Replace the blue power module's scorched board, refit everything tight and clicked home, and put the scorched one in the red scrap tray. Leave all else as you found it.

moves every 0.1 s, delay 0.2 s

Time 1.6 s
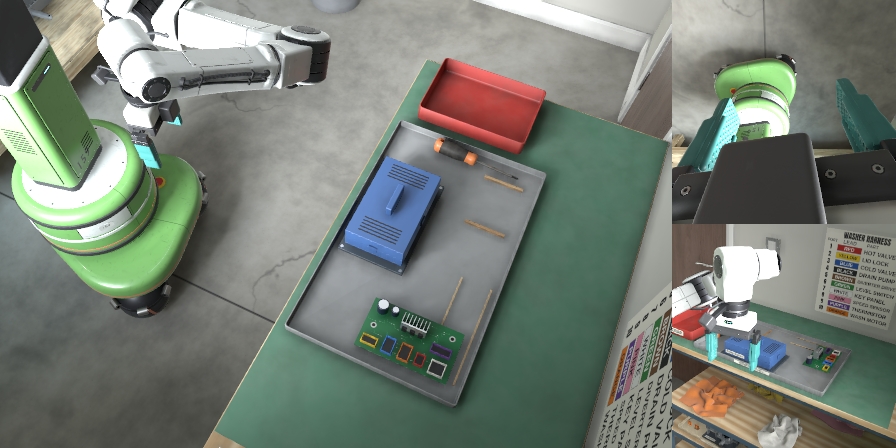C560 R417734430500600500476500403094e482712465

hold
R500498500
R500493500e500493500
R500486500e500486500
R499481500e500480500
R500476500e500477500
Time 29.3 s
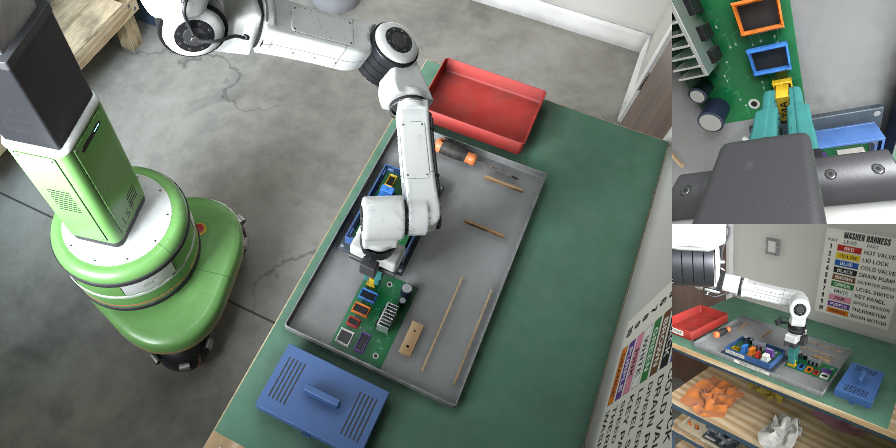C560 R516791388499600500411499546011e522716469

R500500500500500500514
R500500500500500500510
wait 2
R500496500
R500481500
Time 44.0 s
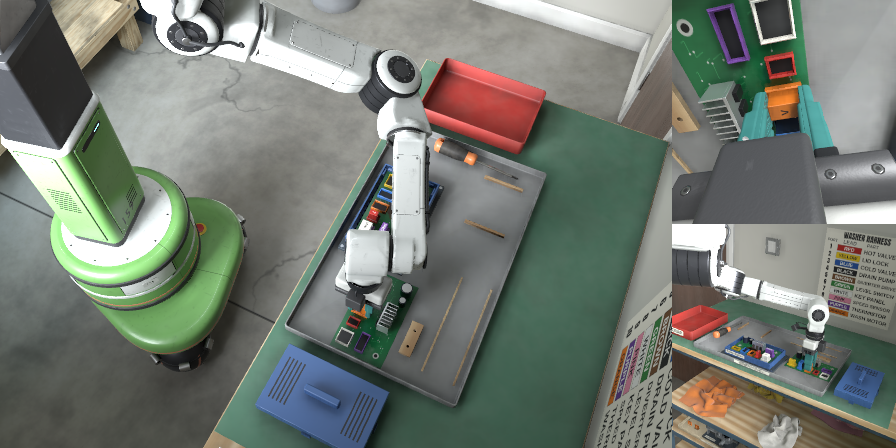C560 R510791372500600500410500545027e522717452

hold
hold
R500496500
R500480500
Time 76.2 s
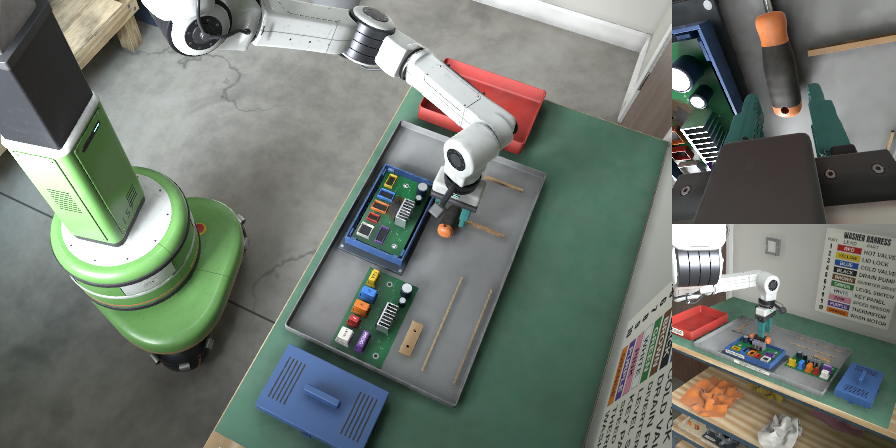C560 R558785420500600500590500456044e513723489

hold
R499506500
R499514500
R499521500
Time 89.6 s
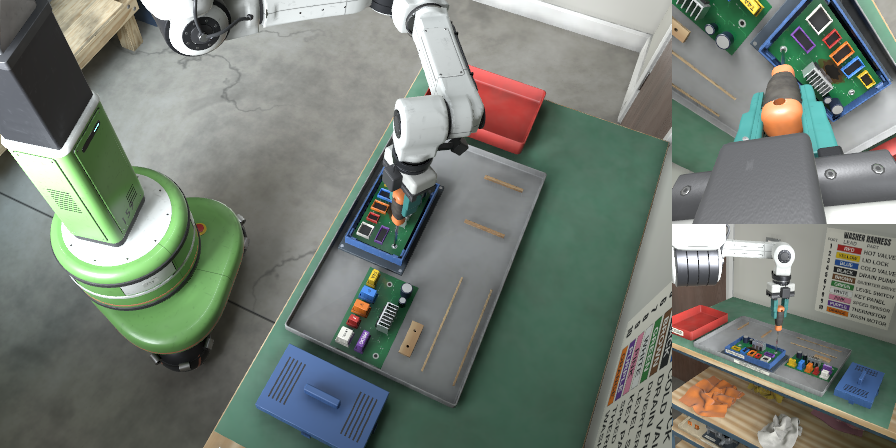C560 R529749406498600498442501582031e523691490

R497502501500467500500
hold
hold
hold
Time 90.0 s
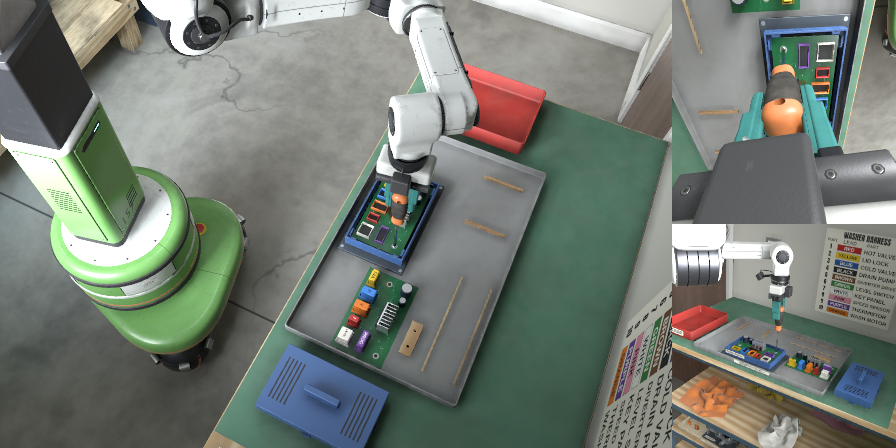C560 R528749407500600497404501529031e523694491

R499503500501478501500
R498504499502456501500e501505496
R497504499502447501500e501505496
R497504499501446501500e500508497
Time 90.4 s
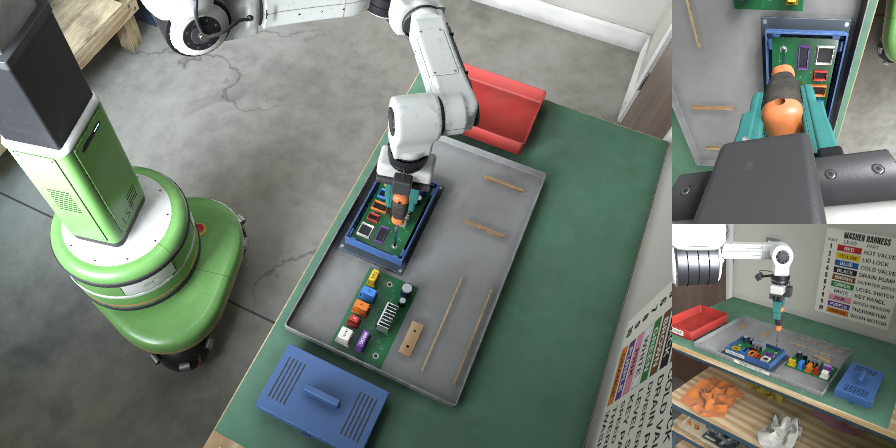C560 R528749406500600497401500516031e523694491

R497504499500446501500e499511497
R497504499500446501500e499511495
R498504498500446501500e499512495
R498504498500446501500e499512495
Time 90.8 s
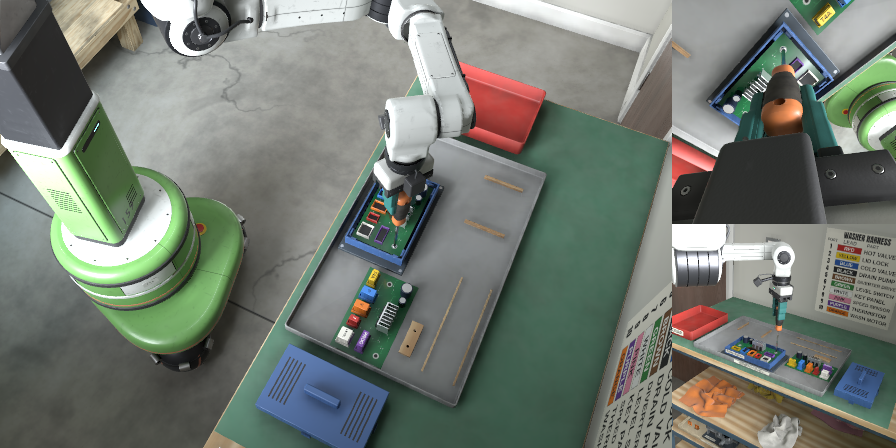C560 R527749406502600498418500442031e523697489

R499504498500446501500
R499504498500446501500
R499504498500445501500e501501496
R500504498500445501500e502495498
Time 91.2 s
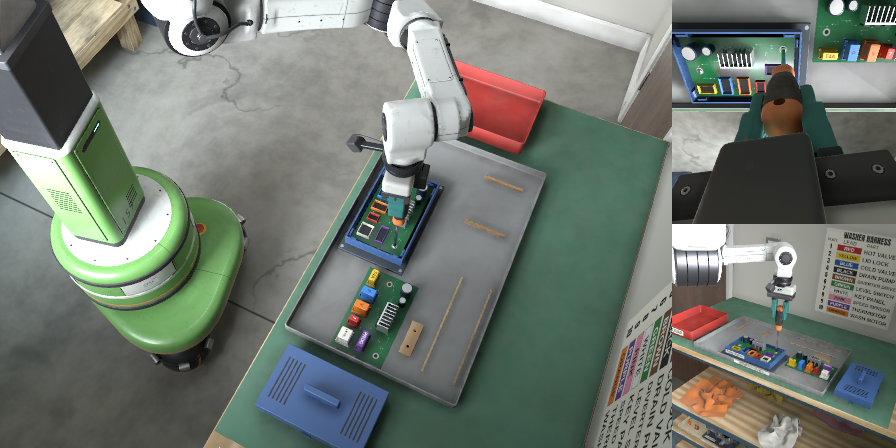C560 R527749405503600500483500402031e523700487

R500504498500446501500e501501497
R500503498500450501500e501502497
R500500499500468500500e502494499
R499496500499489501500e502488500
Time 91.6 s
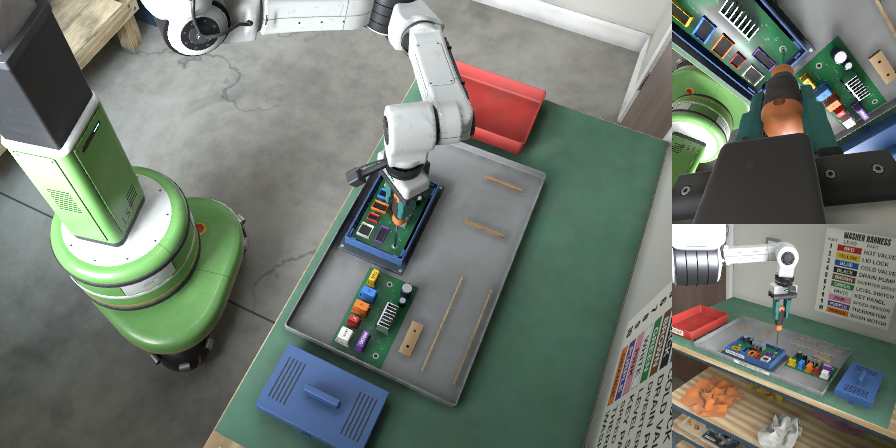C560 R527749404502600501558500418031e523700486

R499495500499511501500
R498497500500527501500
R498499501500542500500
R499500502500553500500e500491505
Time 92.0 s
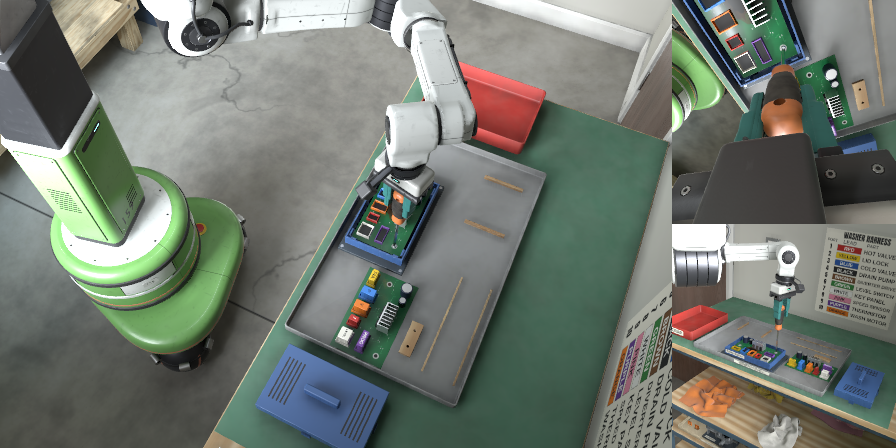C560 R527748404501600501573500432031e524697486

R499499503500557500500
R500499502500558500500e500490505
R500500502500558500500
R501499502500558500500e500490505
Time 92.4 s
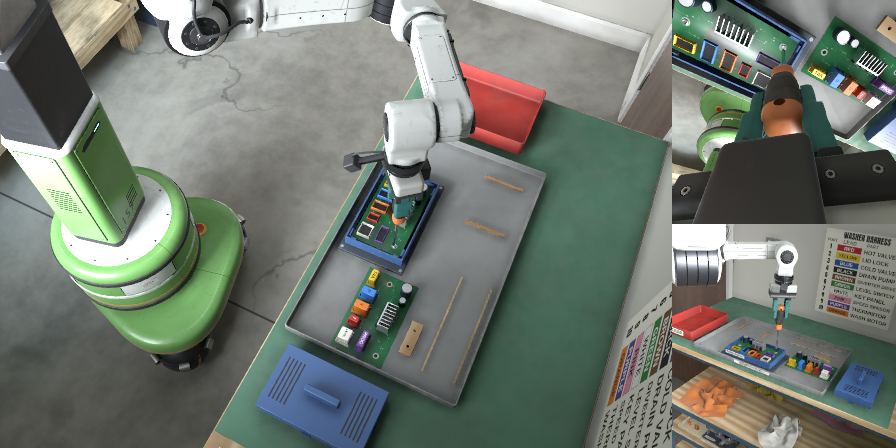C560 R526748405501600500512500401031e524694487

R501499502500559500500
R501499502500559500500
R501500502500558500500e500493502
R502500501500558500500
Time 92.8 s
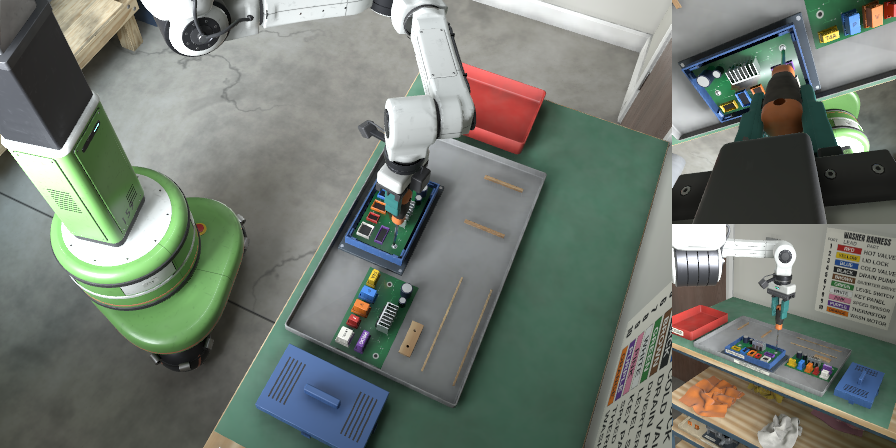C560 R527748406501600499433500426031e524691489

R502499500500559500500
R502499500500559500500
R502499500499558500500
R502500499499558500500
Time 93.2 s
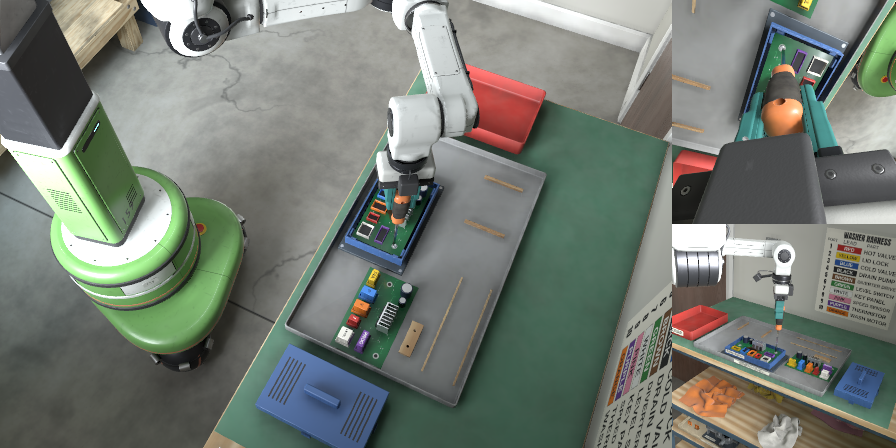C560 R527748406500600499400500501031e524689489

R502500498500559500500
R501500498500559499500e502494495
R501499498500558500500
R501499498500558500500
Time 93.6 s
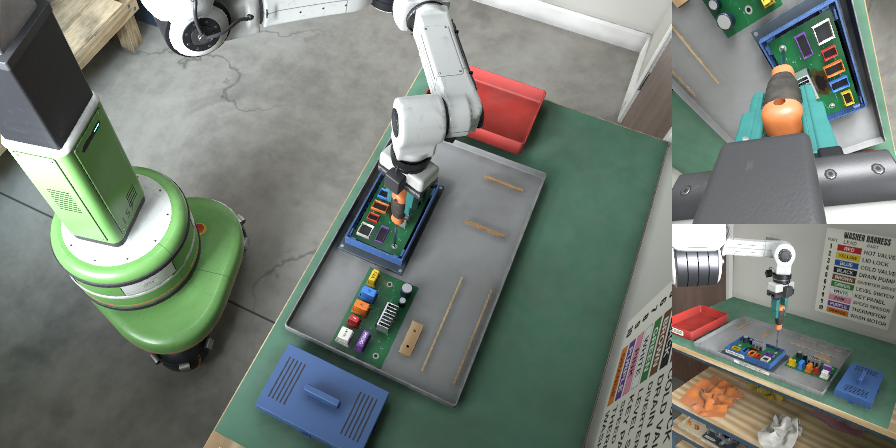C560 R528748406498600499435500576031e524689489

R500500498500559500500e502494495
R499499498500557500500
R499499498499549500500
R499500498499538500500
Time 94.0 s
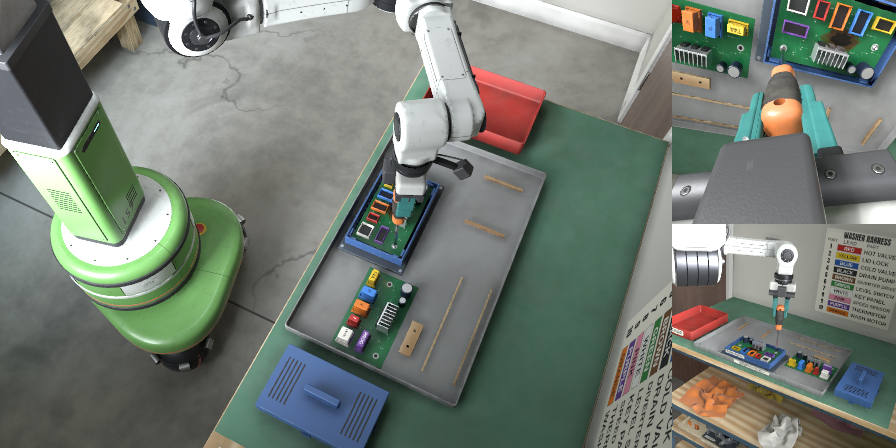C560 R529748405498600501514500599031e525687487

R499501500500522500500
R500502500
R500504500
R500505500e500501499
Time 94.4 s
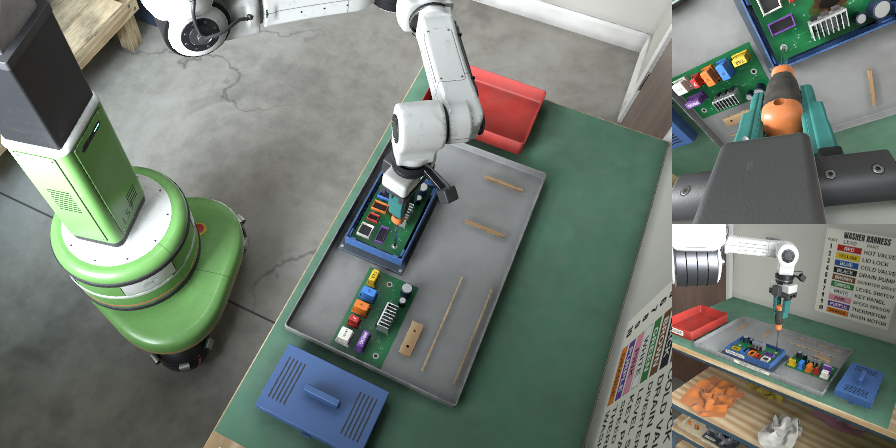C560 R528749404499600501565500576031e525686486

R500504500e500499500
hold
hold
R501503501500476500500
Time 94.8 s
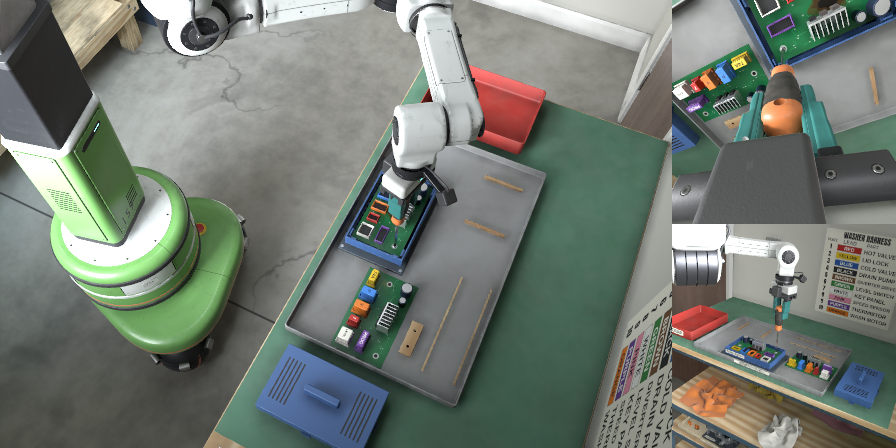C560 R528749404499600501565500576031e525686486

R502502502500452501500e498507503
R501502502500443501500
R500502502500444500500e498504505
R499502503500445500500
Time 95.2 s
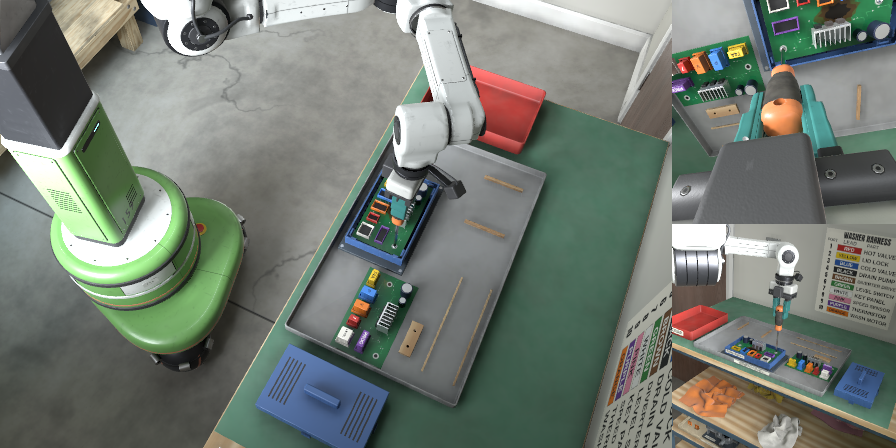C560 R529749405497600501538500593031e525687486

R499502503500445500500
R498502503500445500500e497506506
R498502502500445500500
R498502502500445500500e498505504
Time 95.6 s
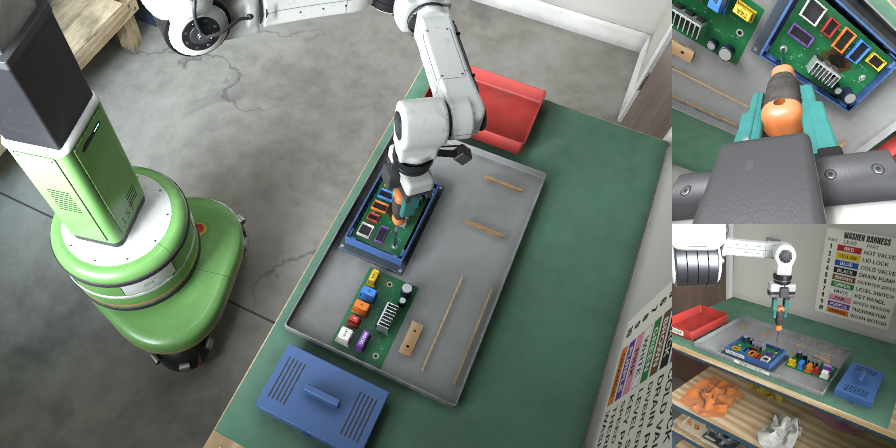C560 R529749406498600499460500592031e524689489

R498502502500445501500
R497502501500445501500
R497502501500445500500e499505500
R497502500500445500500
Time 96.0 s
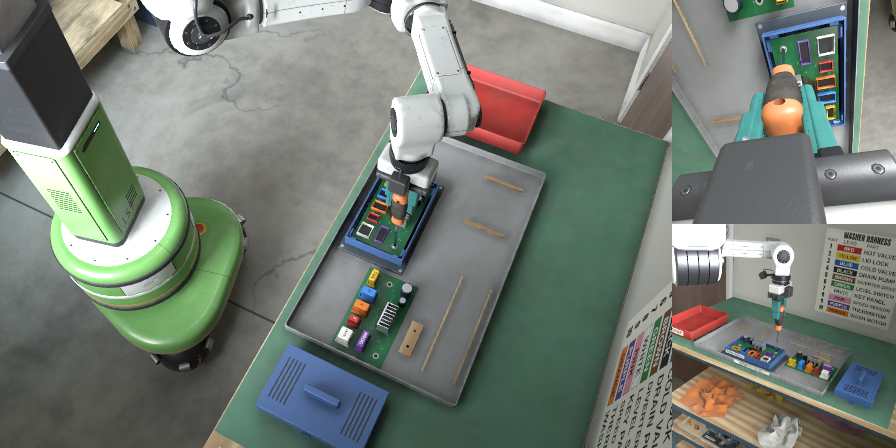C560 R528749406499600497407500537031e523691490

R497502500500445501500
R497502499500445501500e500507496
R497502498500445501500
R498502498500445501500
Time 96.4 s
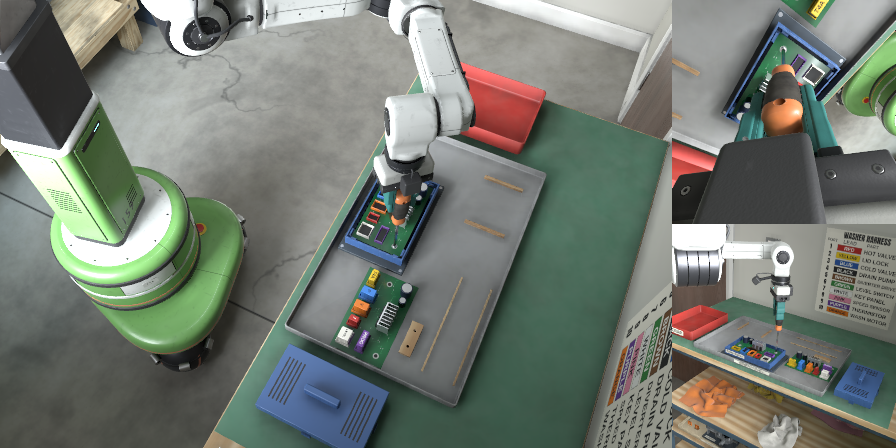C560 R527749406502600497408500460031e523694490

R498502498500445501500
R498502498500445501500e500509494
R499502497500445501500
R500502497500445501500
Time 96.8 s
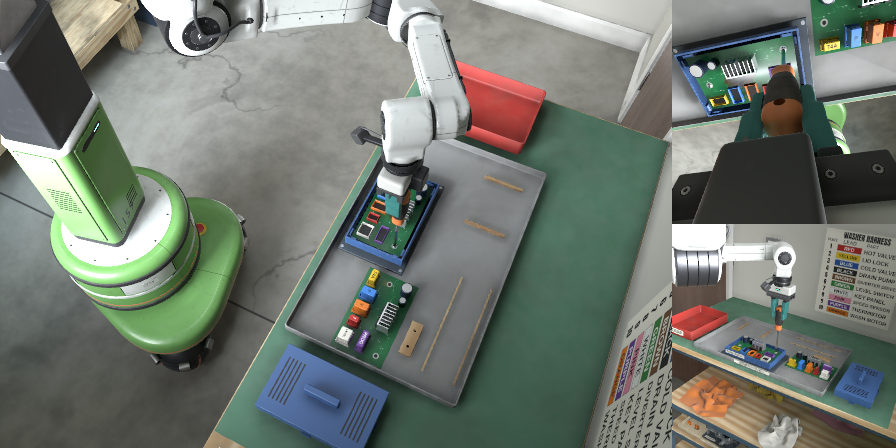C560 R526749405503600499464500407031e523697488

R500502498499445501500e500507495
R500502498499446500500e502495498
R501501498499449500500e502495497
R501497498500467501500
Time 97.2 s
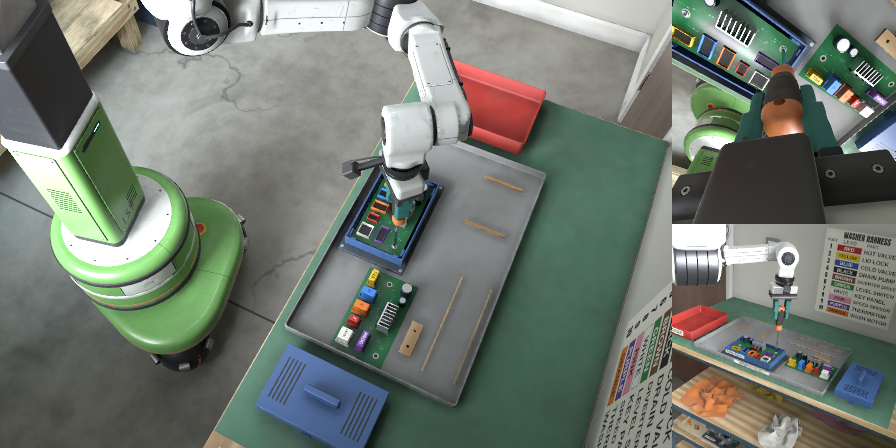C560 R526749404503600502540500408031e523700485

R500493500499489501500
R498493501499511500500
R499497501500527500500
R499500501501542500500e501491503
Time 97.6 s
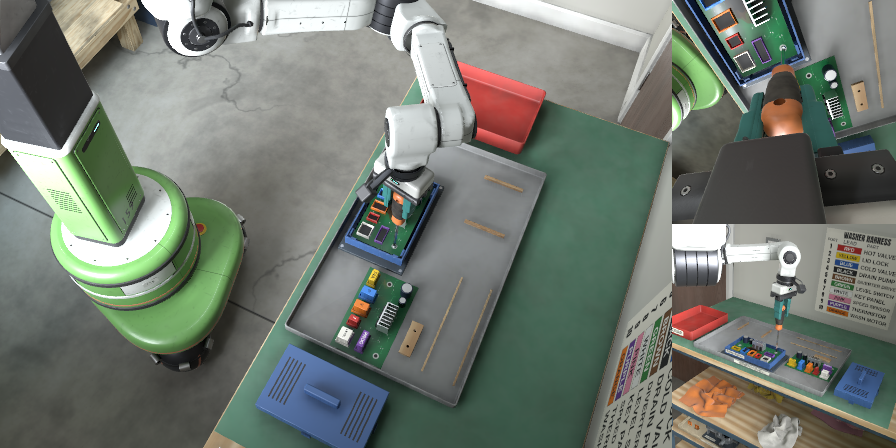C560 R527748404501600502577500437031e524699485

R499500503500552500500
R499499503500557500500e500489507
R499500503500558500500
R500499503500558500500e499491506
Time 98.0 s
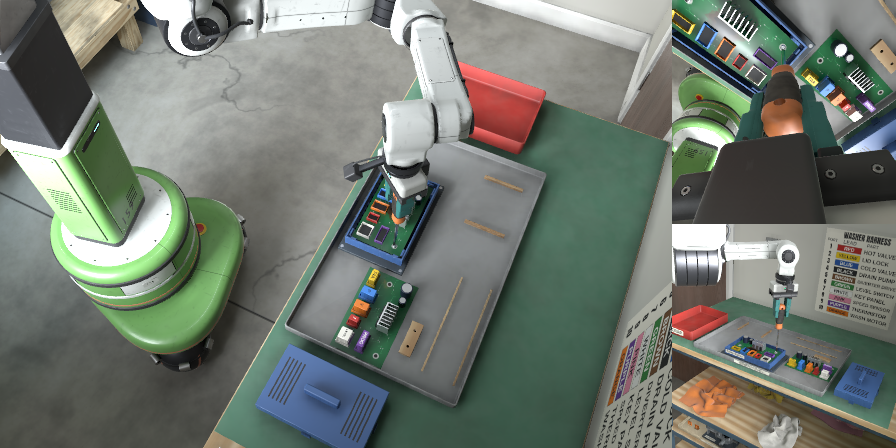C560 R526747404503600501532500405031e524696486

R501499503500558500500
R501500502500558500500e499493505
R501500502500559500500
R502499502500559500500e500492503
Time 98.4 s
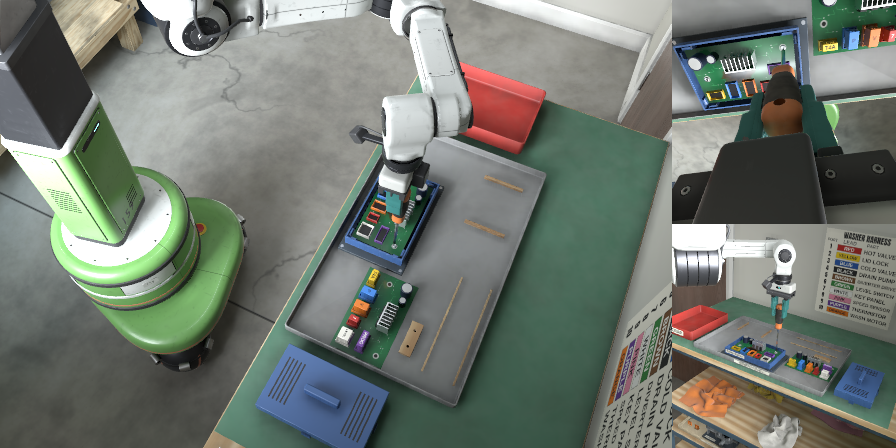C560 R526747406502600499450500413031e524692489

R503499502500558500500
R503499501500558500500
R503499500500559500500e501494499
R503500499500559499500
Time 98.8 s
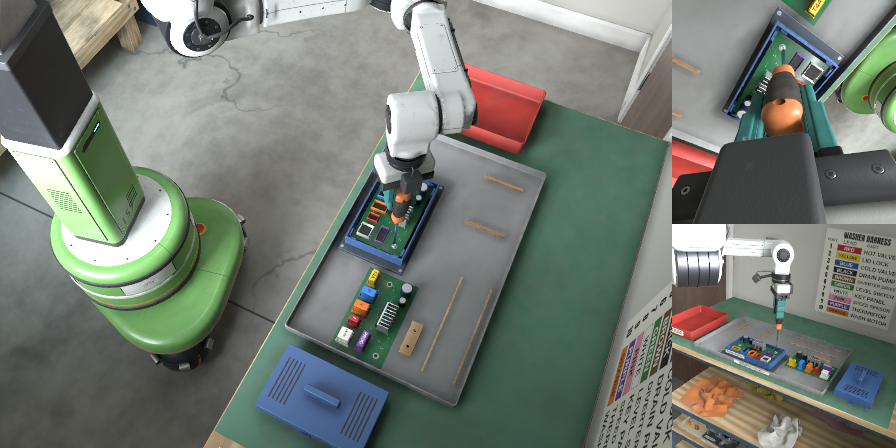C560 R527748407500600497402500480031e523690490

R502500499500558500500e501495498
R502499498500558500500
R502500497500559500500e502495496
R501501497500559500500
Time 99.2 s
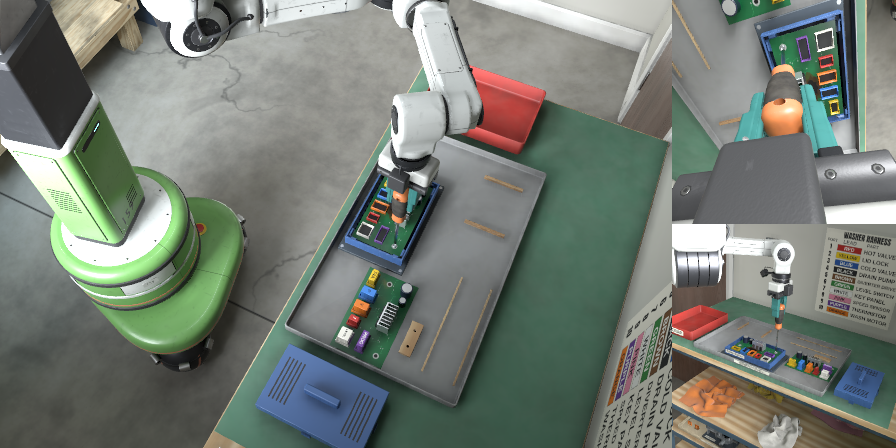C560 R528748406498600498420500561031e524688490

R500499497500558500500e503493494
R500499497499558500500
R500499497499557500500
R499499498500549500500e502495495
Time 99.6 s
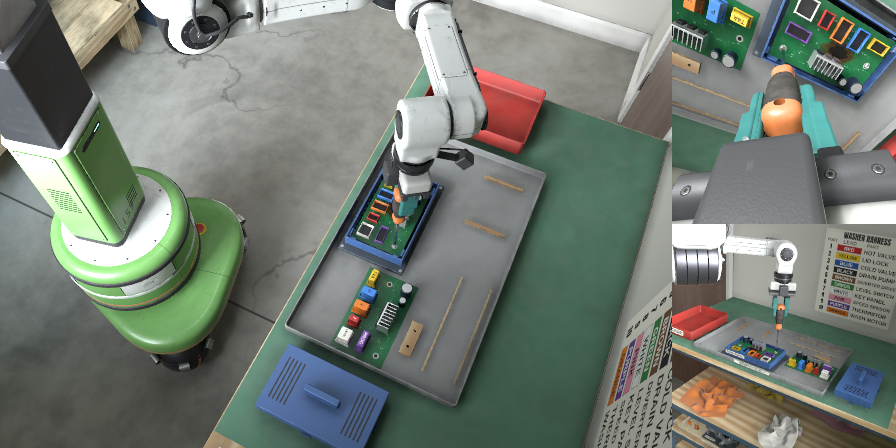C560 R529748405497600500493499600031e525686487

R499499498500538500500
R499500499500522500500
R500502500
R500505500
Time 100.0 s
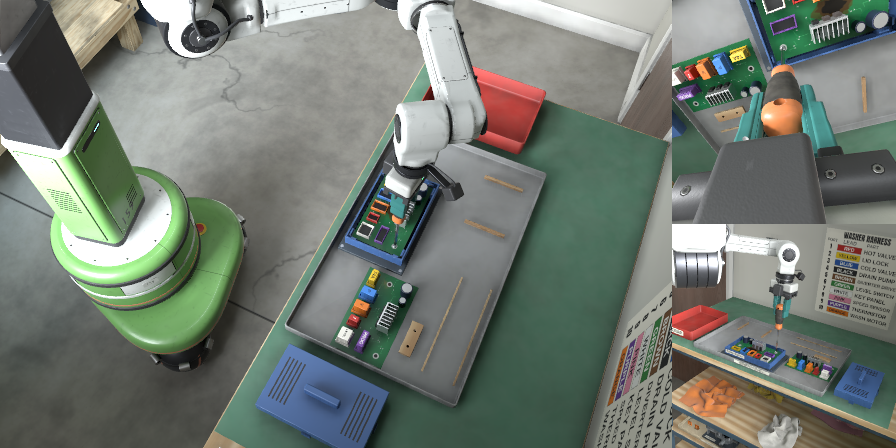C560 R529748404498600502560500580031e526684486

R500506500500500500500
hold
hold
R500502501500476500500
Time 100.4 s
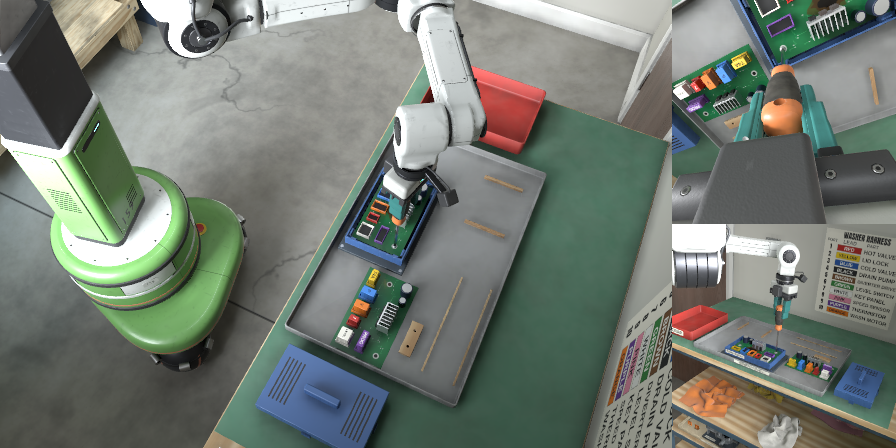C560 R529749404498600502565500576031e526685485

R501502503500452500500e498505505
R501502504499443500500
R500502503500444500500
R499502503501445500500e498504505
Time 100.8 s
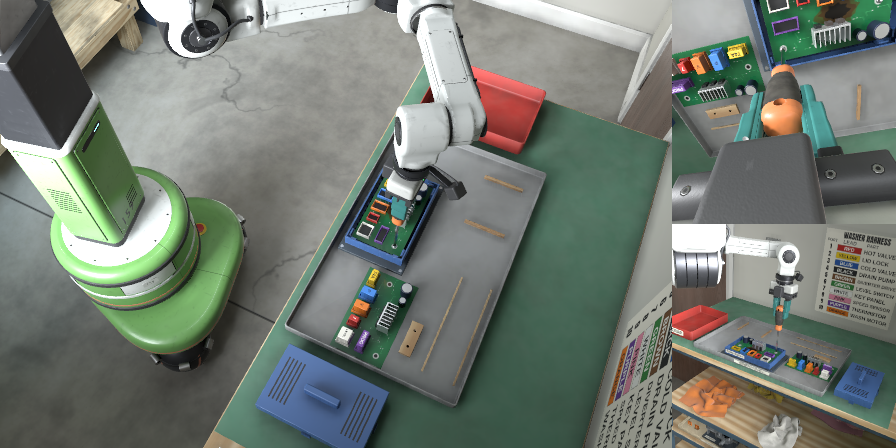C560 R529749405497600501538500593031e525686486

R499502503500445500500
R498502503500445500500e498502505
R498502502501445500500
R497502502501445500500
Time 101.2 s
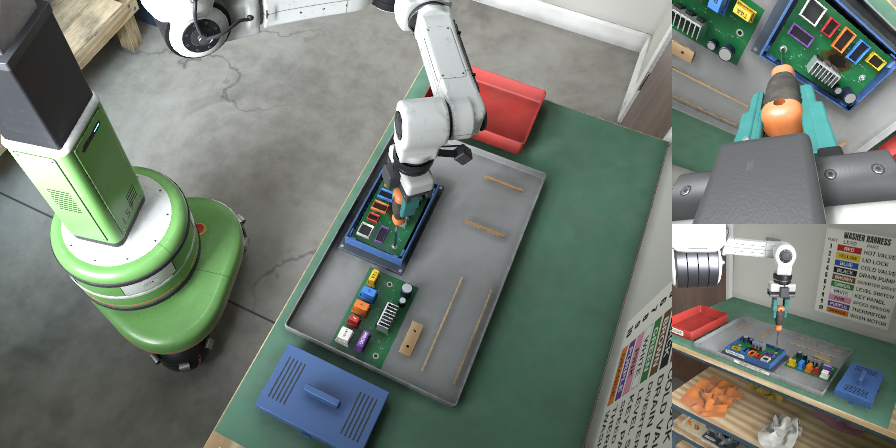C560 R529749406497600498460500592031e524688489

R497502502500445500500
R497502501500445500500e499504501
R497502500500445501500
R497502500500445501500
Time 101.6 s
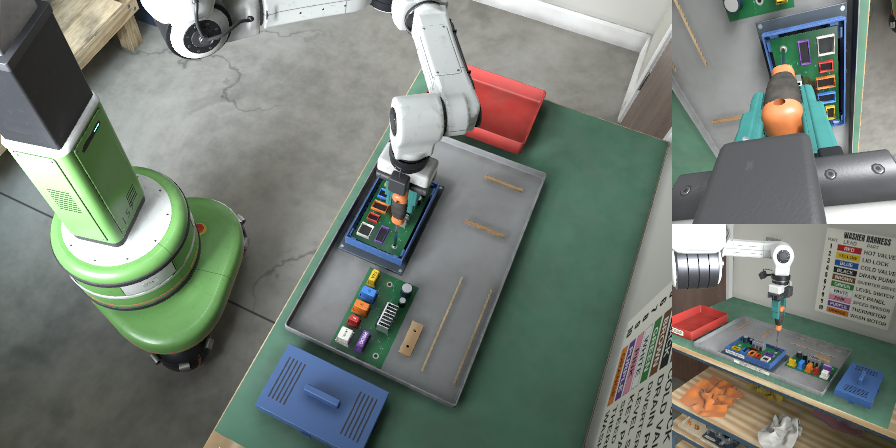C560 R528749406499600497407501536031e523690491

R497502500500446501500e499507498
R497502499500446501500
R497502498500445501500e501504495
R497502498500445501500
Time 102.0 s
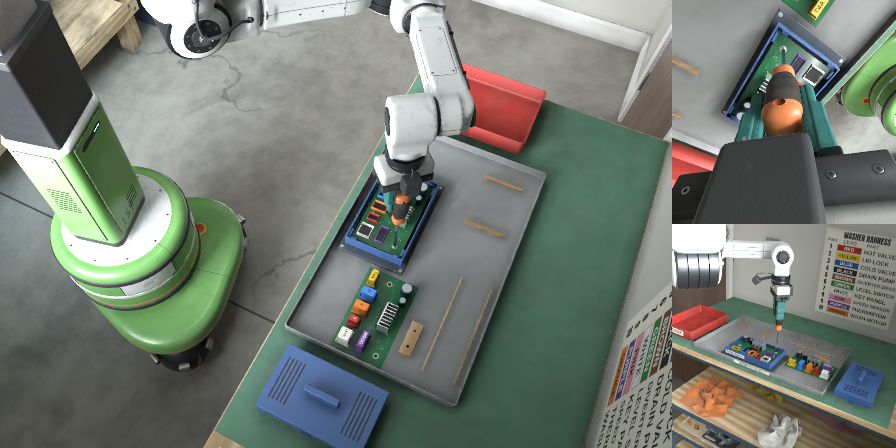C560 R527749406502600497408500460031e523692490

R498502498500446501500
R498502497500446501500
R499502497500445501500e501508493
R500502497500445501500
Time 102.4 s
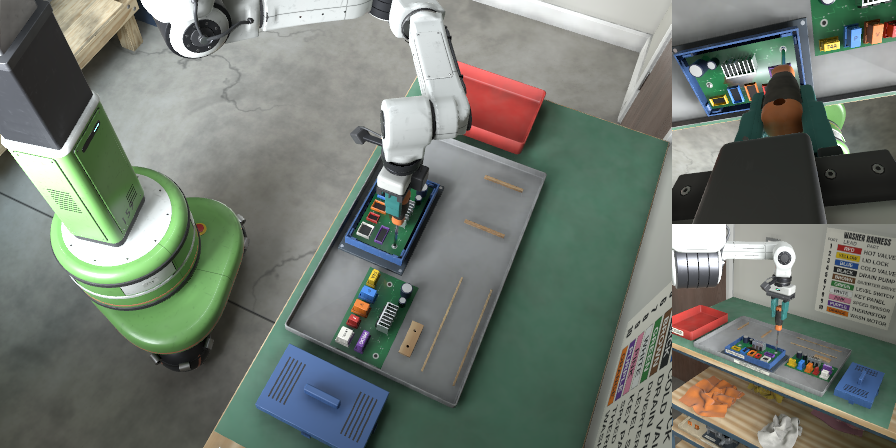C560 R526749406503600499464500407031e524694489

R500502498499446501500
R500502498499446500500e499511495
R501501498499449500500
R501497498500467501500
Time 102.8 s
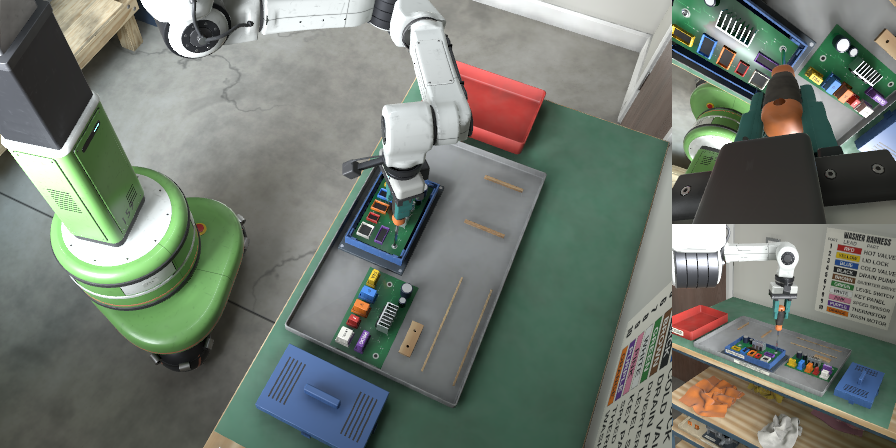C560 R526749404503600501540500408031e524698486

R500493499500489501500
R499493500499511500500e501493502
R499497501499527500500e500493505
R499500502500542500500
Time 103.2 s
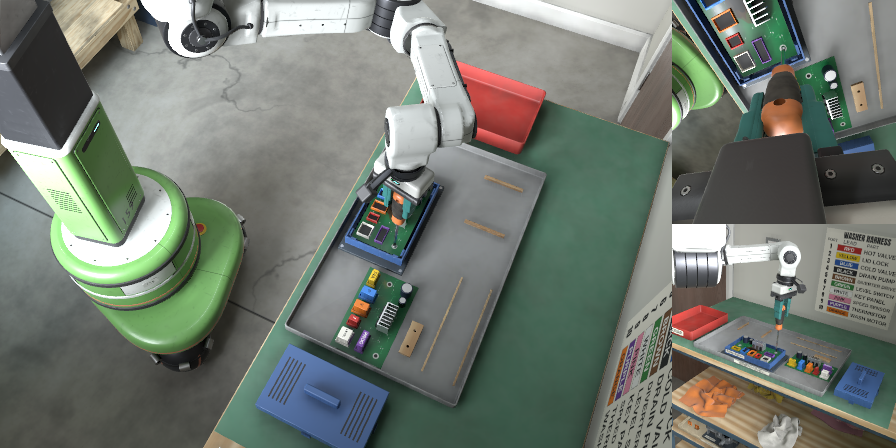C560 R527748404501600503578501437031e524700484

R498500503500553500500e500490505
R498500503500558500500
R499499503500558500500
R500499503500558500500e499491505
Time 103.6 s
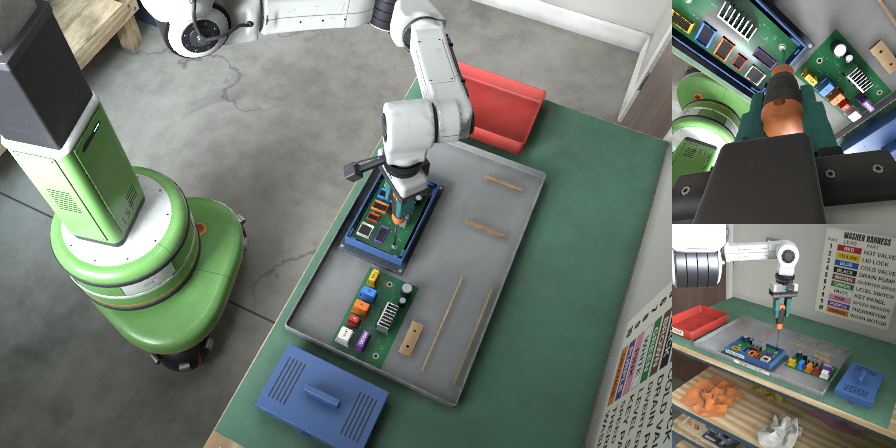C560 R526748404503600501532500405031e524697486

R501499503500558500500
R501499503500558500500
R501500502500559500500e499494505
R502500502500559500500
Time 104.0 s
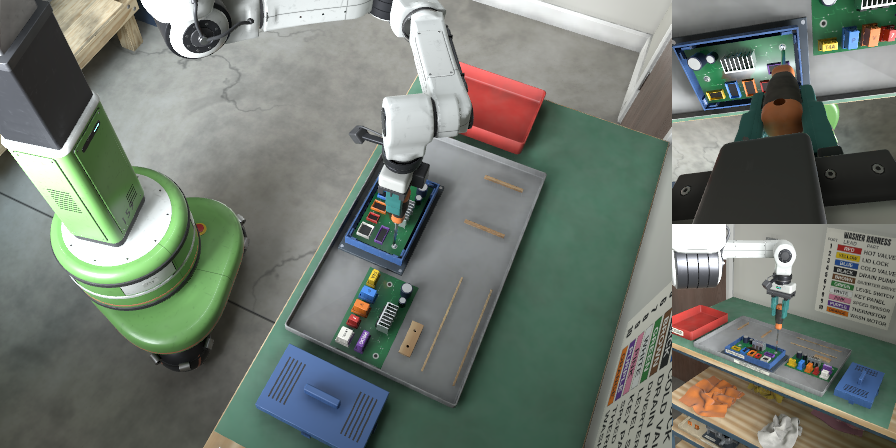C560 R526747406502600499450500413031e524693489

R503499501500558499500
R503499501500558500500e500495502
R503499500500559500500
R503500500500559500500e501494500
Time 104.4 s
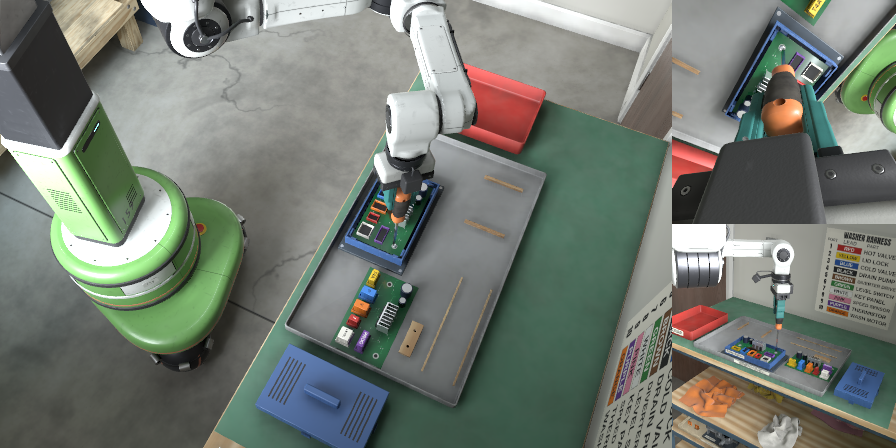C560 R527747406500600497402500480031e523692490

R502500499500558499500
R502499498500558500500e502495497
R502499497500559500500
R501499497500559500500e503493494
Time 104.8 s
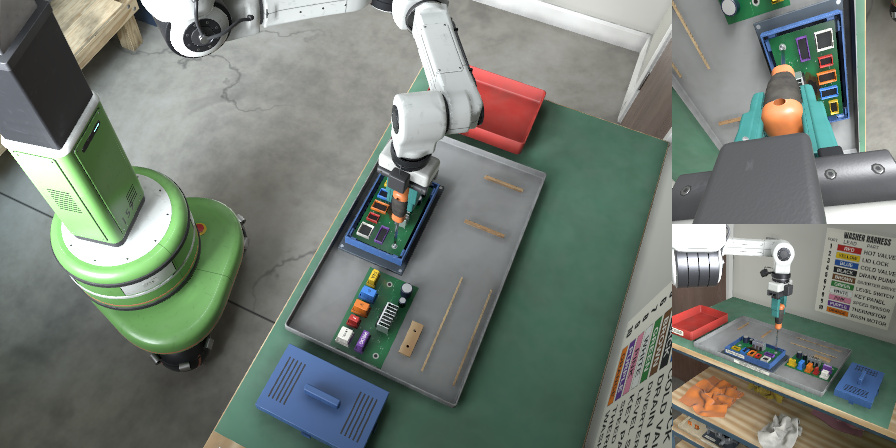C560 R528747406498600498420500561031e524689490

R500500497500558500500
R500499497500558500500
R500499497499557500500e502495494
R499500498499549500500
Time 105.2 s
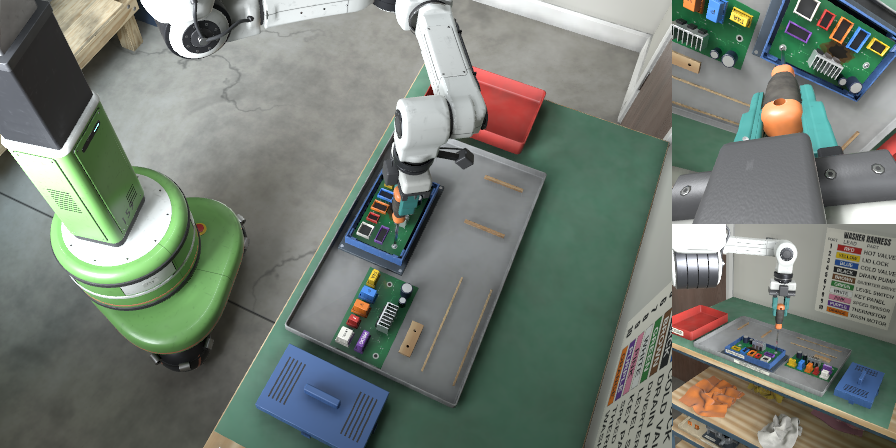C560 R529748405497600500493500600031e525687487

R499500499500538500500
R500500499500522500500
R500502500
R500504500
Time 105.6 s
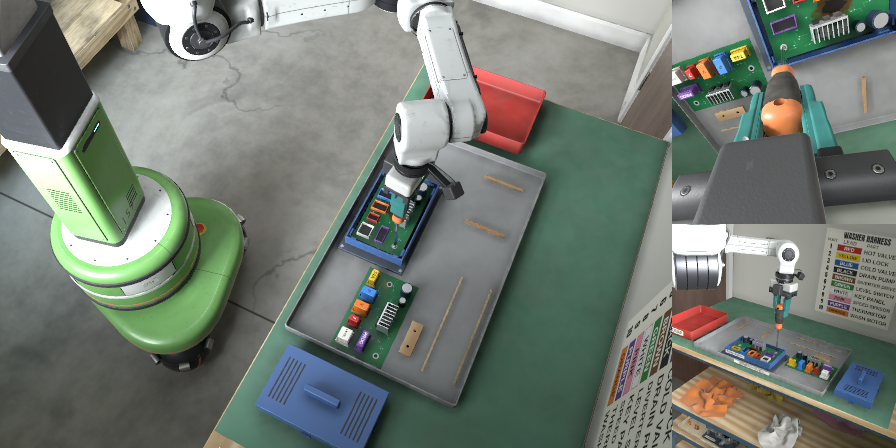C560 R529748404498600501560500580031e525686486

R500505500
R500504500
R500502500500500500500
hold
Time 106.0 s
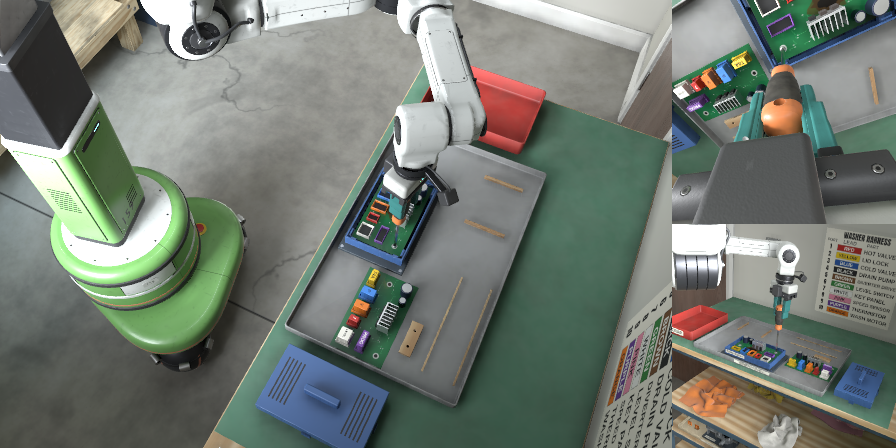C560 R529749404498600502565500576031e526687485

hold
R500502501500476500500
R500502503500452500500
R500502504500443500500e497506508
R500502503500444500500e498502506
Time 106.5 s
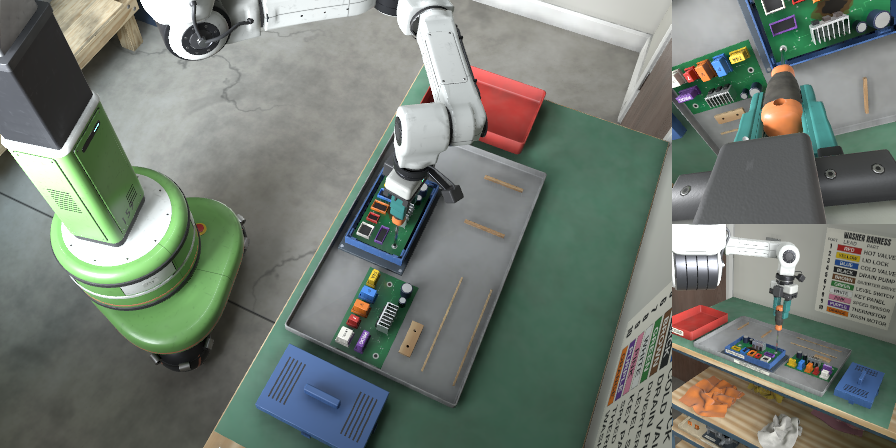C560 R529749404497600502547500588031e525688486

R499502503500445500500
R499502503500445500500
R498502503500445500500e497505506
R498502502501445500500
